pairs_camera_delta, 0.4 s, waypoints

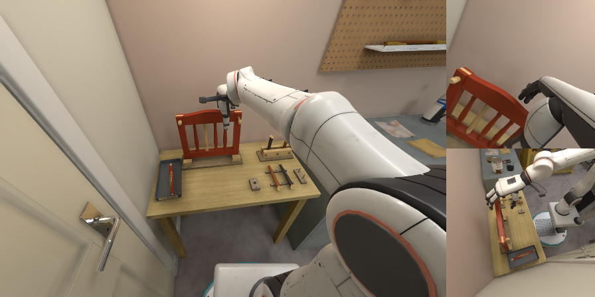R 3 -152 728, -5 51 86, -13 -86 50, 108, tips 21 2 177, 33 130 178, 9 131 178, -14 57 94, -30 55 84. Base. Head 0 41. Camera 680, 0 -75 -66

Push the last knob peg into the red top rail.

position x=+68 y=-8 z=+8 rotation rx=-0.1 ry=+0.4 rz=-0.2 grip=+1 thumb thumb_x=+0 thumb_y=+0 thumb_z=+0 index index_x=+0 index_y=-1 index_z=+0 middle middle_x=+0 middle_y=+0 middle_z=+0 ring ring_x=+0 ring_y=+0 ring_z=-1 little little_x=+0 little_y=+0 little_z=+0 | base forward=+0 left=+0 turn_left=+0.0 | head pan=-0.1 tilt=+0.0
